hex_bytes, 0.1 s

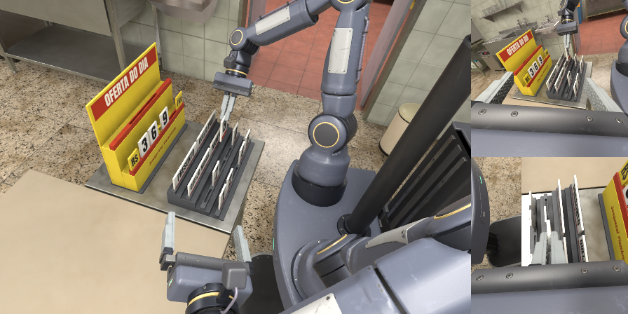R 15 607 723, -20 76 -62, -95 0 30, 4. L -14 462 262, -12 19 97, 93 37 4, 110. Base. Camera 829, 6 73 68, 100 -8 0

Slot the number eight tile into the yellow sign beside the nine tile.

79F90B7B2800800800FFB7FE7FC805800800800000800800800
